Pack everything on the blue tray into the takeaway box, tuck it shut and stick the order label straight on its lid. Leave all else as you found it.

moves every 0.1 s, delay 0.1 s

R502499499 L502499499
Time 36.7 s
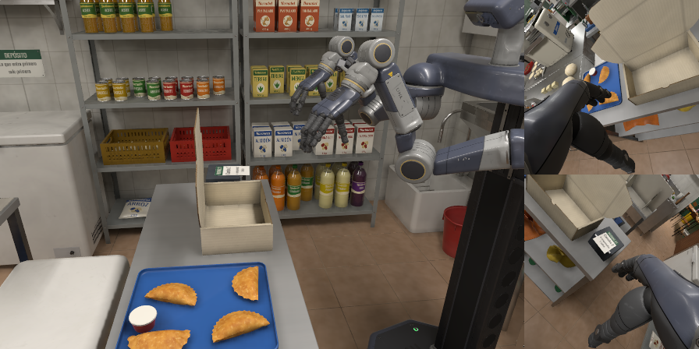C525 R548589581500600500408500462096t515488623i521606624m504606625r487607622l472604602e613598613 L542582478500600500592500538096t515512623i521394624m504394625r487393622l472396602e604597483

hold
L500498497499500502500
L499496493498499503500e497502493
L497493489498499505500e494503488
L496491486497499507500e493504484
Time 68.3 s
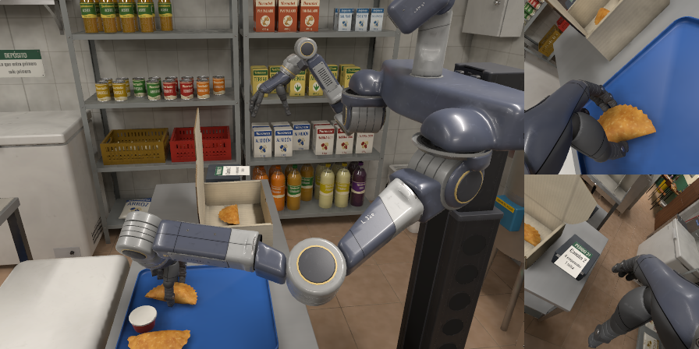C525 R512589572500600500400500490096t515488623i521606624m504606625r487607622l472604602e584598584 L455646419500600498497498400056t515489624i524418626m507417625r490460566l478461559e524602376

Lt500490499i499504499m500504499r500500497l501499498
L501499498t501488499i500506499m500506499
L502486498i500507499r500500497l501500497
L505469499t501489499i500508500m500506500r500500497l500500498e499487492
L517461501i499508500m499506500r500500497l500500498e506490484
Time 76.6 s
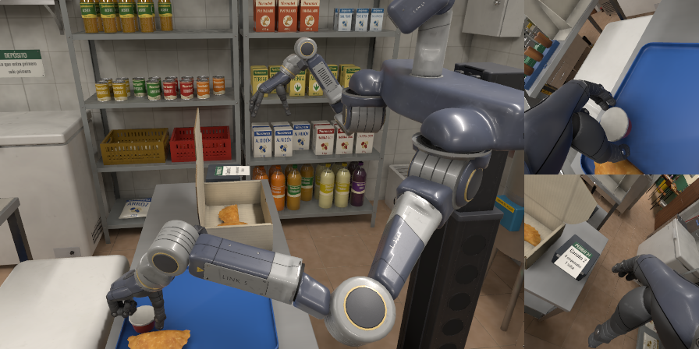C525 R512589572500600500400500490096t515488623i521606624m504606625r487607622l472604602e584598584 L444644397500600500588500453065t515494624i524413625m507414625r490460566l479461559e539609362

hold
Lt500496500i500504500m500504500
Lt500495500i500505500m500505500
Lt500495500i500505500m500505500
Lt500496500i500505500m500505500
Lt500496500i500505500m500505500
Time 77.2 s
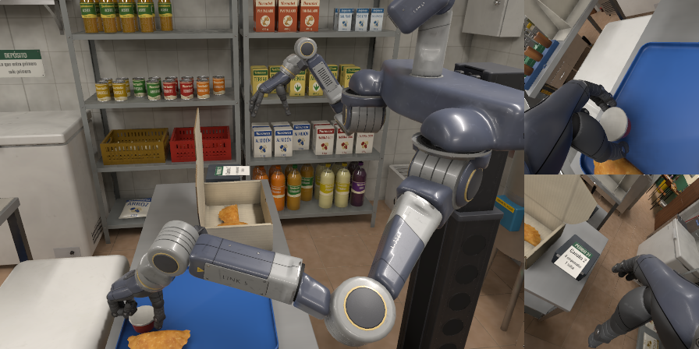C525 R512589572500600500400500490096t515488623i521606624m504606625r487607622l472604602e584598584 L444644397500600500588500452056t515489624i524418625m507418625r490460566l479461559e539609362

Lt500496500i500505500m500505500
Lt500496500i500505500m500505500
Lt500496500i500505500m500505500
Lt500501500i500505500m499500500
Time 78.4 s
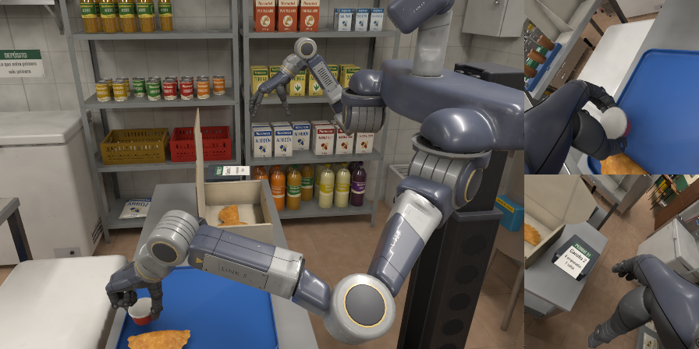C525 R512589572500600500400500490096t515488623i521606624m504606625r487607622l472604602e584598584 L445637397500600500588500452041t515483624i524426625m506426625r490460561l479460555e538606361

L533468524500511500500
L535472526500512500500r500499497l500499498
L539482528500512500500
L541491530500512499500e508504496
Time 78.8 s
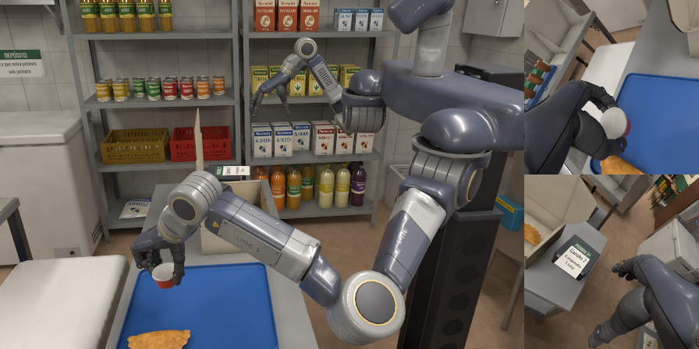C525 R512589572500600500400500490096t515488623i521606624m504606625r487607622l472604602e584598584 L457623407499600500580500439041t515483624i524427625m506426625r490460558l479460553e540603357

L542497532501512499500t501492499r499499499l500499499e508507498
L542499532501512499500e506508500
L541500533500512499500e503508502
L537500536500512500500r500498499e497505506
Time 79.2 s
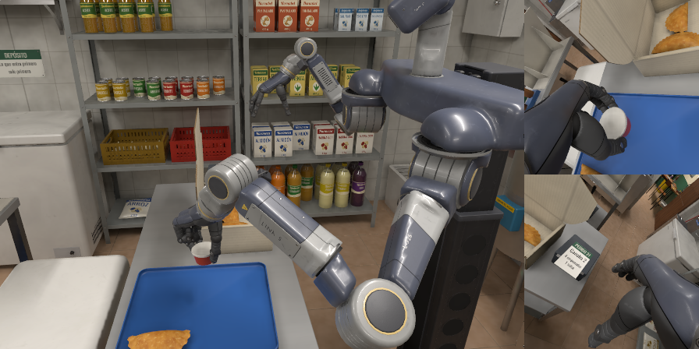C525 R512589572500600500400500490096t515488623i521606624m504606625r487607622l472604602e584598584 L475621421500600500567500426041t515483624i524427625m506426625r490458556l478458551e543606356

L530499540500512500500e491503509
L524499542501511499500e484500514
L517500546501512499500e478497518
L512500549500512500500
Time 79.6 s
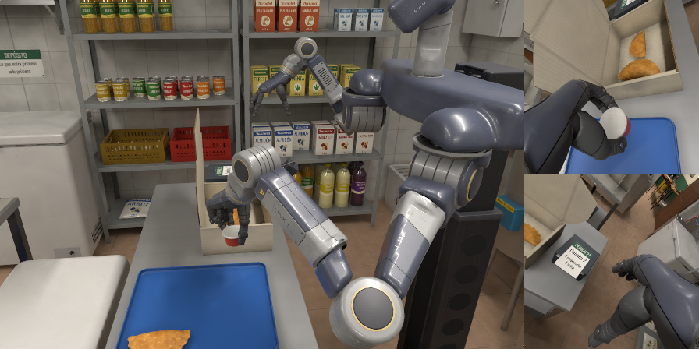C525 R512589572500600500400500490096t515488623i521606624m504606625r487607622l472604602e584598584 L489621438500600500553500415041t515483624i524427625m506426625r490457556l478458551e539608360

L508499550500511500500
L506499552501511500500
L504499552501512500500
L504499552500512501500e475488537
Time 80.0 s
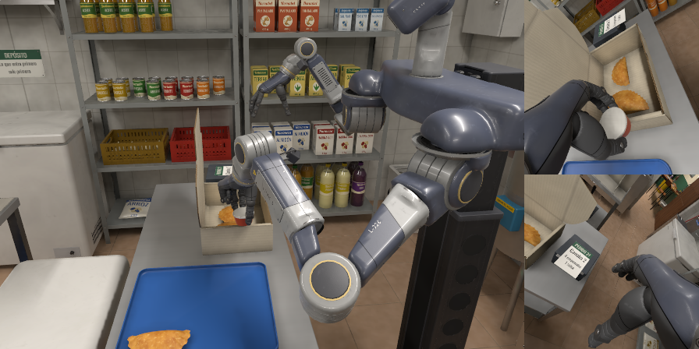C525 R512589572500600500400500490096t515488623i521606624m504606625r487607622l472604602e584598584 L492621460501600500538500407041t515483624i524427625m506426625r490457556l478458551e527605372

L505499552500512501500e478487538
L505499552501511500500e481489541
L505499552501511500500e484489543
L505499548501511500500
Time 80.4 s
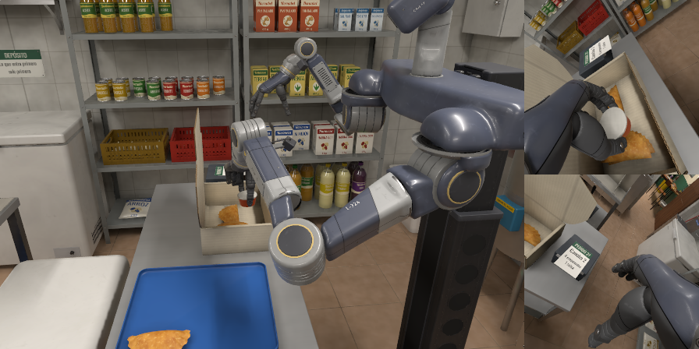C525 R512589572500600500400500490096t515488623i521606624m504606625r487607622l472604602e584598584 L494621484501600499520499402041t515483624i524427625m506426625r490457556l478458551e518600390

L503499529501507501500
L501499509
hold
hold
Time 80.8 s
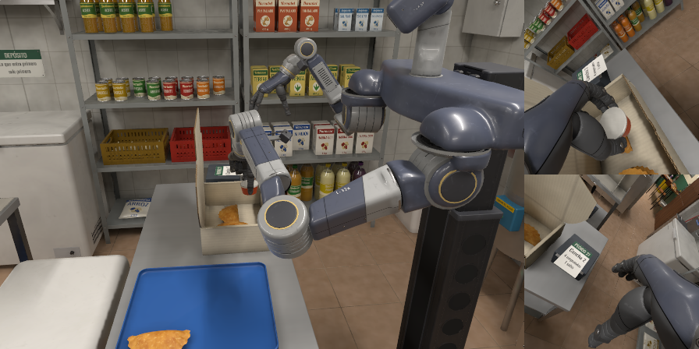C525 R512589573500600500400500490096t515488623i521606624m504606625r487607622l472604602e584598584 L495621498500600500510500400041t515483624i524427625m506426625r490457556l478458551e514597402

hold
hold
L501519499
L501538499
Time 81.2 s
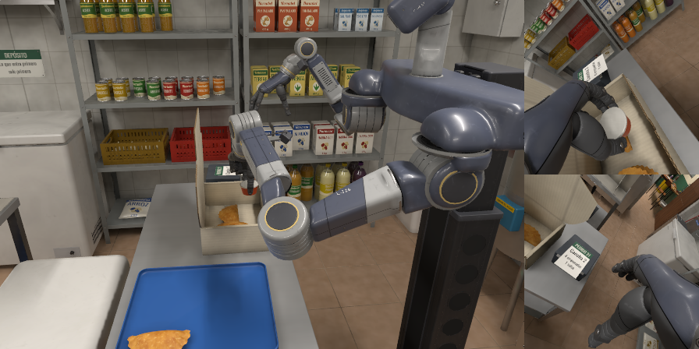C525 R512589572500600500400500490096t515488623i521606624m504606625r487607622l472604602e584598584 L495621498500600500510500400041t515483624i524427625m506426625r490457556l478458551e514597402

L501545498
L500542498e509520497
L500532499e506513498
L501519499
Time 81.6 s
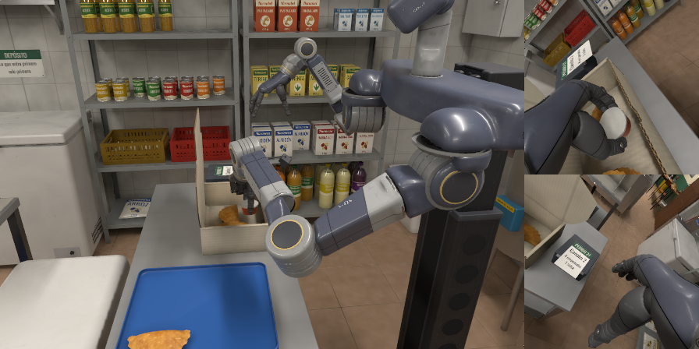C525 R512589572500600500400500490096t515488623i521606624m504606625r487607622l472604602e584598584 L495639497500600500510500400041t515483624i524427625m506426625r490457556l478458551e519607400

L502508499
L501502499t502492499i499504500m500505499
hold
hold
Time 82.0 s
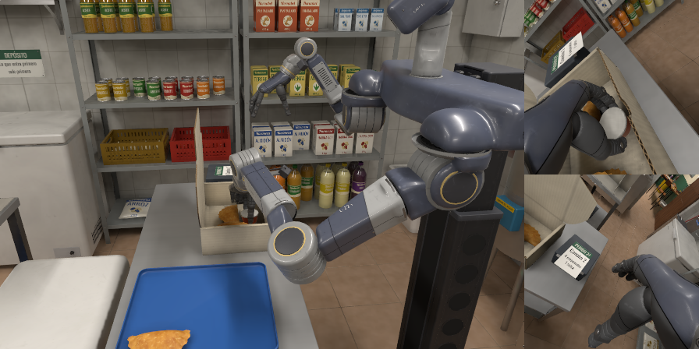C525 R512589572500600500400500490096t515488623i521606624m504606625r487607622l472604602e584598584 L495644497500600500510500400041t516483624i524426625m506426625r490457556l478458551e520609399

Lt500494499i500504499m500503499
Lt500498500i500501500m500501500
Lt500501500i500499500m500499500
Lt500502500i500498500m500498500
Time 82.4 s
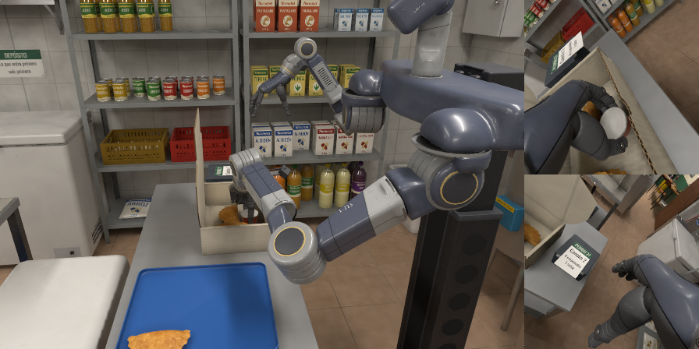C525 R512589572500600500400500490096t515488623i521606624m504606625r487607622l472604602e584598584 L495644497500600500510500400042t516483624i524426625m506426625r490457556l478458551e520609400

Lt500503500i500497500m500497500
Lt500504500i500496500m500496500
Lt499508500i500491500m500491500r500502504l501502502
Lt499505500r500501503l501503503
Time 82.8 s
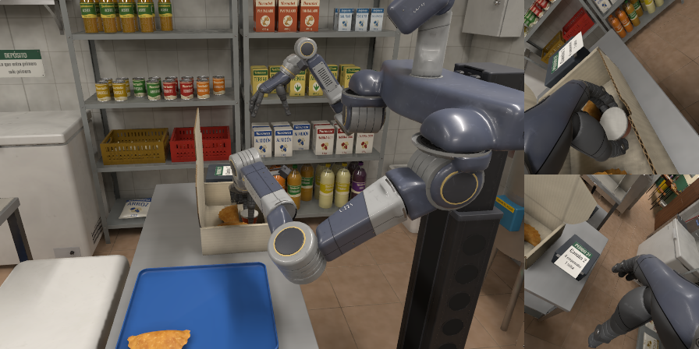C525 R512589572500600500400500490096t515488623i521606624m504606625r487607622l472604602e584598584 L495644497500600500510500400049t516487624i524422626m506422625r490457556l478458551e520609400

Lr500502506l500502505
Lr500501504
L501496499r500500504l500500503
L501478499r500500502
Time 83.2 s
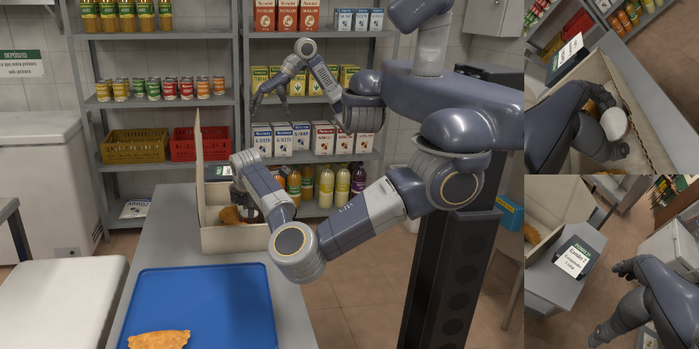C525 R512589572500600500400500490096t515488623i521606624m504606625r487607622l472604602e584598584 L495644497500600500510500400061t515492624i524415626m506415625r490459562l478461556e520609400

L501459499r500500502l501500502
L501453496r500500502
L501458490r500500502l500500502e492478496
L498473474r500501501l500500501e498487483
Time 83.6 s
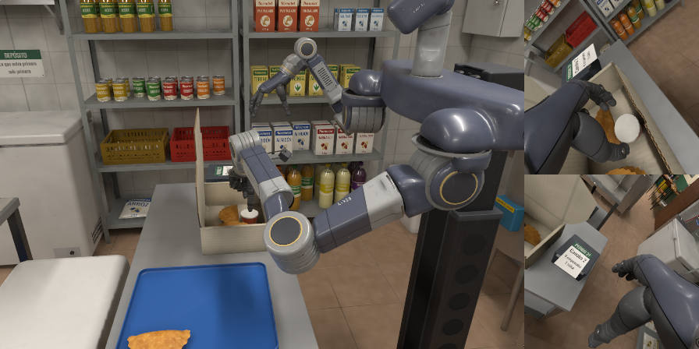C525 R512589572500600500400500490096t515488623i521606624m504606625r487607622l472604602e584598584 L495630497500600500510500400062t515492624i524415626m506415625r490459565l479461558e517603400

L495488459r500501501e506500471
L494496451e511507465
L494499449e514508465
L494500449500499499500e517509466
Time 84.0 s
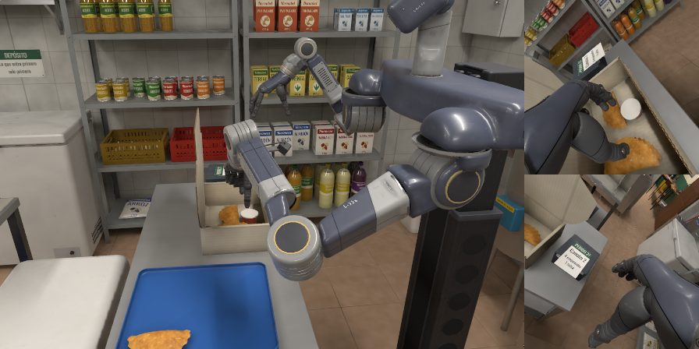C525 R512589572500600500400500490096t515488623i521606624m504606625r487607622l472604602e584598584 L492623482500600501510501401062t515492624i524415626m506415625r490460566l479461559e519601389

L494500450e518508468
L495500450500500500500e519507470
L494500450e520506472
L493499450500500500500e520504474
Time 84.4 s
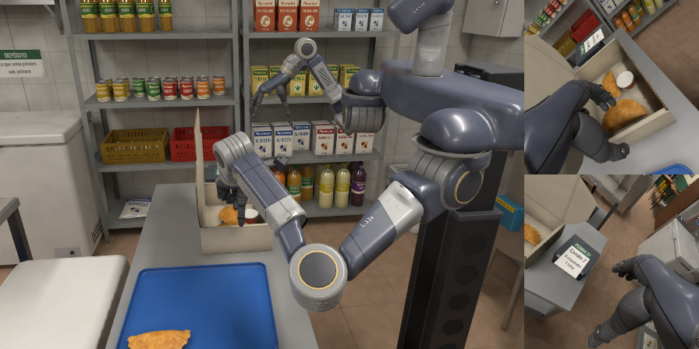C525 R512589572500600500400500490096t515488623i521606624m504606625r487607622l472604602e584598584 L489623460500600501511501401062t515492624i524415626m506415625r490460566l479461559e527605374

L492500450
L490502451500500500500
L487503452
L484504454500499500500
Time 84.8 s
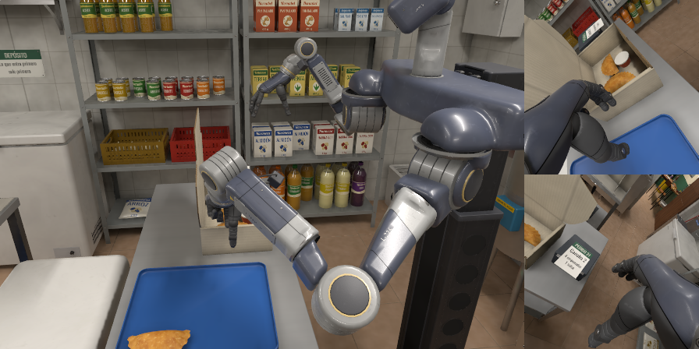C525 R512589572500600500400500490096t515488623i521606624m504606625r487607622l472604602e584598584 L485623438500600502511502401062t515492624i524415626m506415625r490460566l479461559e535607364

L481506455e507495489
L477507457500500500500e503492492
L475508458e498491496
L474509458500500500500e496491499
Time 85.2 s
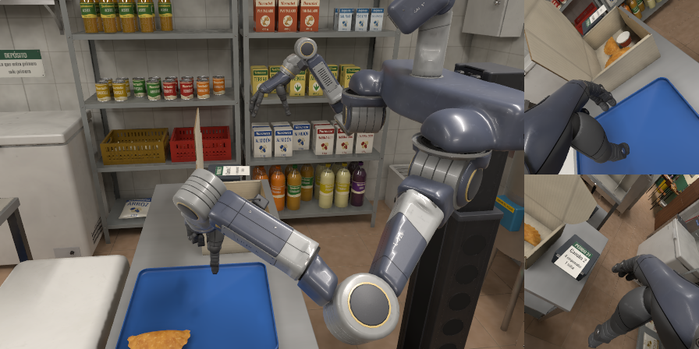C525 R512589572500600500400500490096t515488623i521606624m504606625r487607622l472604602e584598584 L476626419500600503512503401062t515492624i524415626m506415625r490460566l479461559e539606360

L474509458e493488500
L474509459
L473509459500499501500
L474509459
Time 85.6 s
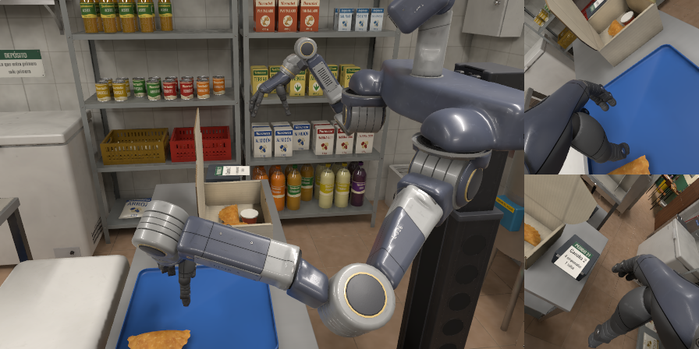C525 R512589572500600500400500490096t515488623i521606624m504606625r487607622l472604602e584598584 L464630400500600503512503401062t515492624i524415626m506415625r490460566l479461559e536601360

L476508462
L485505476500500500500
L495501491
hold
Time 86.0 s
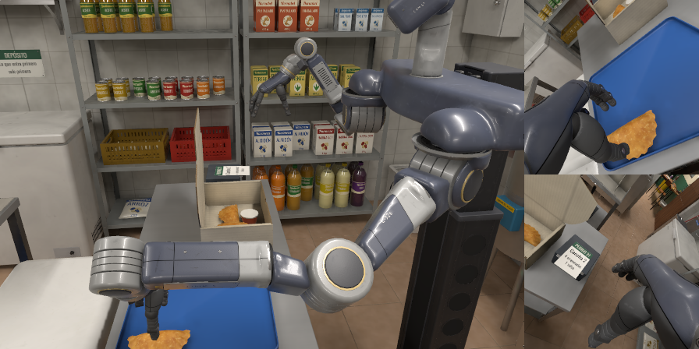C525 R512589572500600500400500490096t515488623i521606624m504606625r487607622l472604602e584598584 L454634386500600504512504401062t515492624i524415626m506415625r490460566l479461559e528593364

hold
L502514500t500503500i500496500m500497500
L502527500t500504500m500496500
L502526500
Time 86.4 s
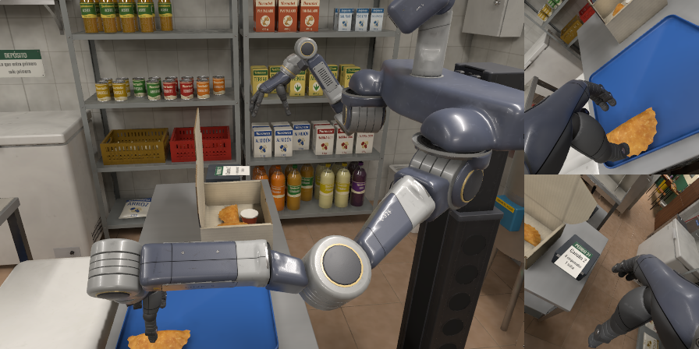C525 R512589572500600500400500490096t515488623i521606624m504606625r487607622l472604602e584598584 L454636385500600504512504401063t515492624i524414626m506414625r490460566l479461559e528594364

L501516501
L500506509
L499501517e500502503
L500499514
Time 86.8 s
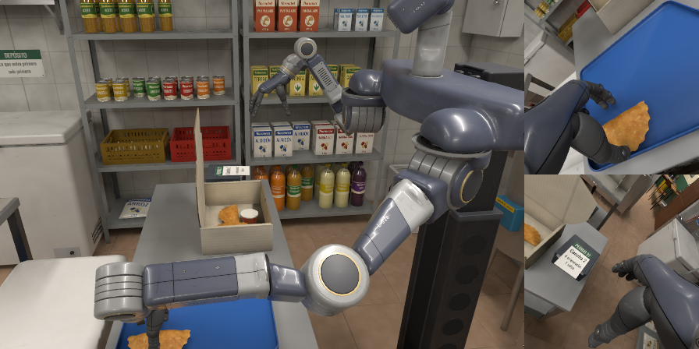C525 R512589572500600500400500490096t515488623i521606624m504606625r487607622l472604602e584598584 L454644387500600504512504401070t515496624i524411626m506411625r490460566l479461559e529598366

L501500504
L502501493
L503503485
L503506487
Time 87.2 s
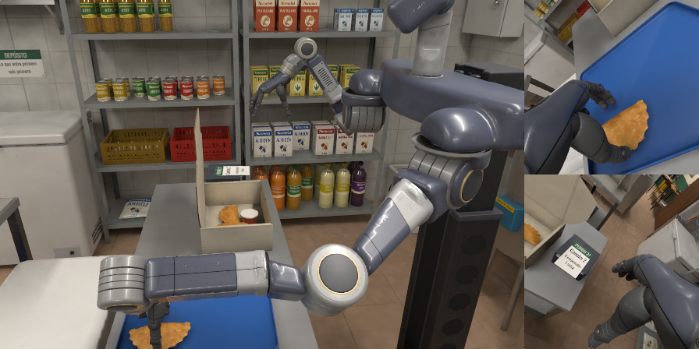C525 R512589572500600500400500490096t515488623i521606624m504606625r487607622l472604602e584598584 L454644390500600503512503401070t515496624i524411626m506411625r490460566l479461559e529598366

L502508495
L502506499
hold
L501502499
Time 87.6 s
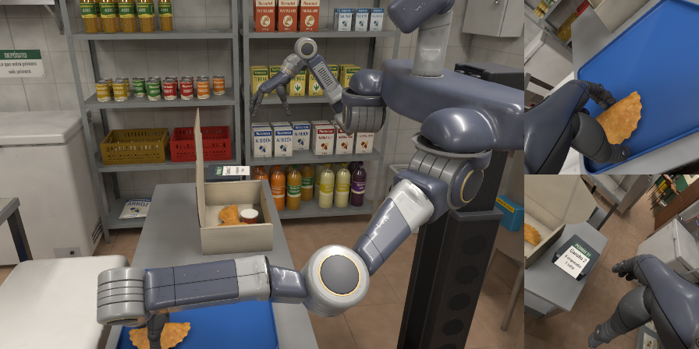C525 R512589572500600500400500490096t515488623i521606624m504606625r487607622l472604602e584598584 L454646387500600503512503401069t515495624i524411626m506411625r490460566l479461559e529598366

hold
Lt500495500i500503500m500504500
Li500504500m500505500
Lt500494500i500504500m500505500
Li500504500m500505500
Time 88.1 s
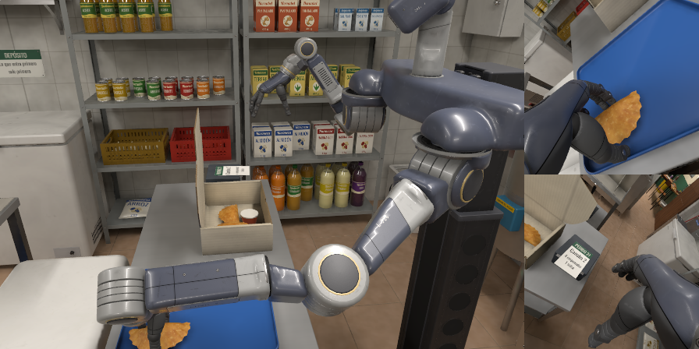C525 R512589572500600500400500490096t515488623i521606624m504606625r487607622l472604602e584598584 L454646386500600503512503401065t515494624i524414626m506414625r490460566l479461559e529598366

Lt500494500i500505500m500505500
Lm500505500
Lt500494500i500505500m500505500
Lt500494500i500505500m500505500
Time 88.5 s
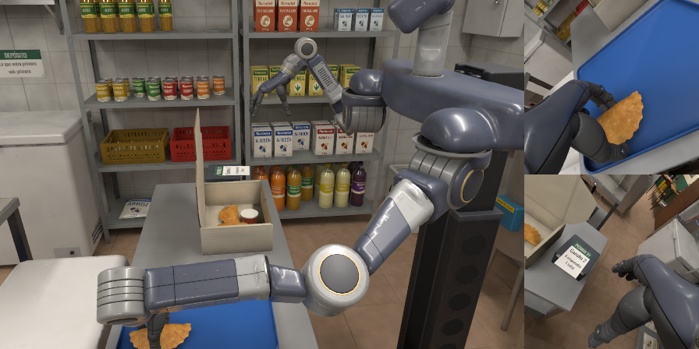C525 R512589572500600500400500490096t515488623i521606624m504606625r487607622l472604602e584598584 L454646386500600503512503401057t515492624i524419626m506420625r490460566l479461559e529598366

Lt500499500i500505500m500501500
Lt500495500i499501499m500501499
Lt500490500i499502500m500503499r500500498l500499498
Lt500485499i499504499m500505498r500500497l501500497
L502499500m500505499r500500497l501499497
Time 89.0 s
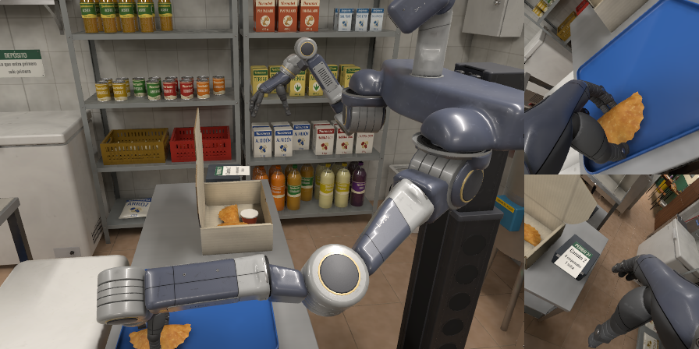C525 R512589572500600500400500490096t515488623i521606624m504606625r487607622l472604602e584598584 L454646386500600503512503401054t515491624i523422625m506423625r490460566l478461559e529598366

L502486501i500506499m500506499r500500497l501499498
L503470503501499501500r500500497l500500498
L508463511500494501500m500507499r500500497l500500498
L515464521500488500500t501488499r500500497l500500498e519505481
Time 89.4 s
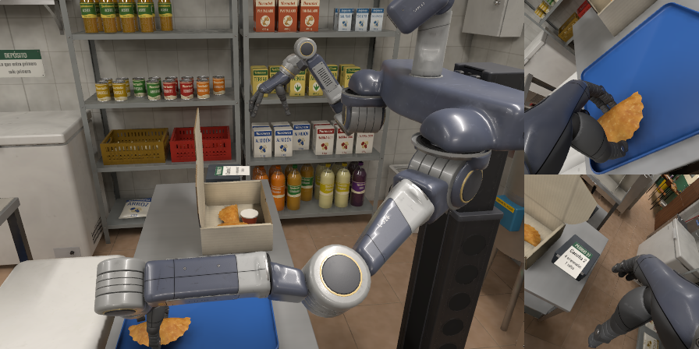C525 R512589572500600500400500490096t515488623i521606624m504606625r487607622l472604602e584598584 L454640387500600503513503401050t515488624i524422625m507423625r490460562l479460555e530597364

L520467529501484500500
L523470533501483500500r500499497l500499498
L525477537501483500500
L526485540500483500500
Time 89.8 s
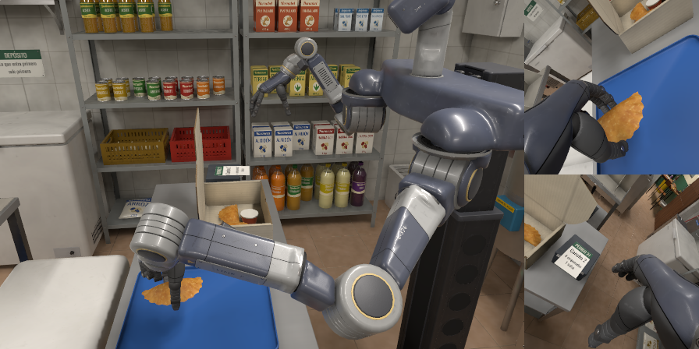C525 R512589572500600500400500490096t515488623i521606624m504606625r487607622l472604602e584598584 L462626398499600503534503406049t515488624i524423625m507424625r490460558l479460553e539601357

L527493542500483499500r499499499l500499499
L528497543501483499500e509511499
L529499544501483500500e506509501
L528499543501483500500r500498499e500507505
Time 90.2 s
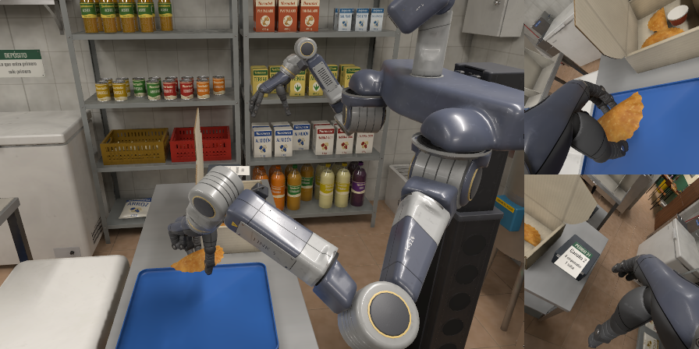C525 R512589572500600500400500490096t515488623i521606624m504606625r487607622l472604602e584598584 L473622416498600503557503418049t515488624i524423625m507424625r490459557l478458551e544607355

L526499544501484500500
L523500545501483500500
L517500546501483499500
L511499546500483499500
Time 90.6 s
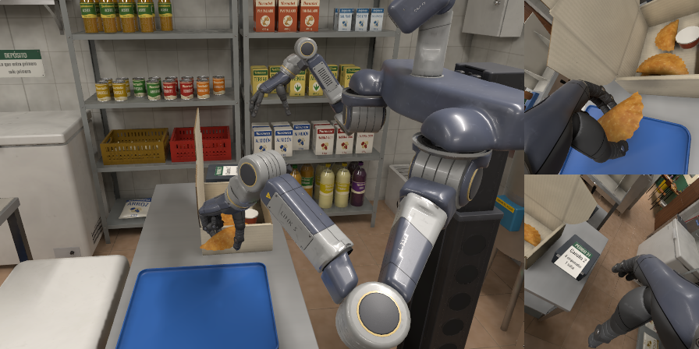C525 R512589572500600500400500490096t515488623i521606624m504606625r487607622l472604602e584598584 L484622436497600502576504435049t515488624i524423625m507424625r490457556l478458551e542609359

L505499548500483500500
L501499549500483500500e463487542
L497499549501482500500e465485548
L494499549501482500500e469486554
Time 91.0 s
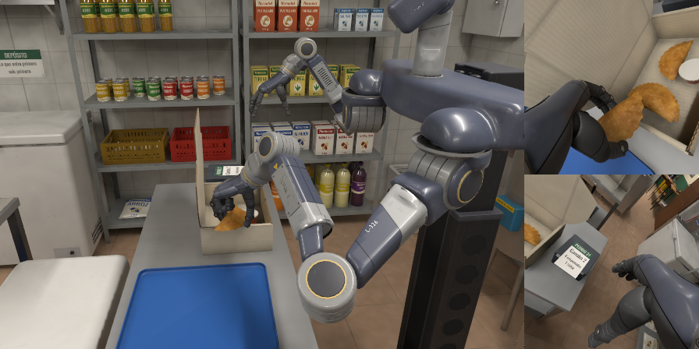C525 R512589572500600500400500490096t515488623i521606624m504606625r487607622l472604602e584598584 L486623457497600501590503456049t515488624i524423625m507424625r490457556l478458551e527606375

L493499550500483500500e475487558
L493499550500483501500e481486561
L493499550501483501500e487485561
L493499550501483500500
